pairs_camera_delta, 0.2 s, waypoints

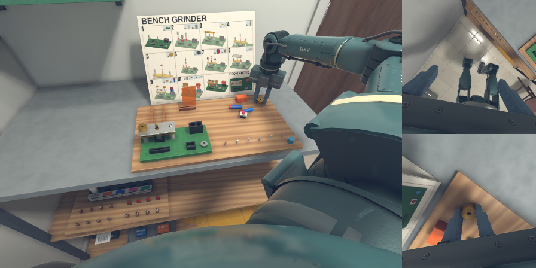R 230 -134 709, 0 70 71, 86 36 -36, 25. L -361 24 122, 0 70 72, 76 -46 45, 110. Base. Head -40 46. Camera 444, 0 -70 -72

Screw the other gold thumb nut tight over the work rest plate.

R: position x=+0 y=-1 z=-1 rotation rx=+0.1 ry=+0.0 rz=+0.0 grip=-25 | L: position x=+0 y=+0 z=+0 | base forward=+0 left=+0 turn_left=+0.0
